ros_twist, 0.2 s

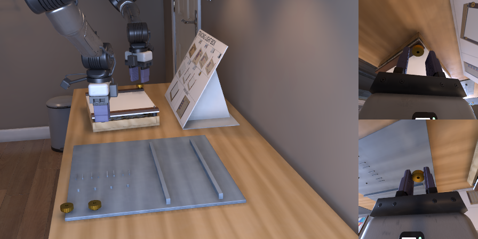R 149 -343 106, 0 0 -100, 12 99 0, 26. L 293 124 101, 0 0 -100, 73 -68 0, 39. Base. Camera 167 -1682 521, 14 94 -31, 99 -16 -3

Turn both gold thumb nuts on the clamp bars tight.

right_twist: {linear: {x: -0.032, y: 0.218, z: -0.001}, angular: {x: 0.01, y: 0.01, z: 0.69}}
right_gripper: {position: 0.000}
left_twist: {linear: {x: 0.000, y: 0.000, z: 0.000}, angular: {x: 0.00, y: 0.00, z: 0.00}}
left_gripper: {position: 0.039}
cmd_vel: {linear: {x: 0.000, y: 0.000}, angular: {z: 0.00}}
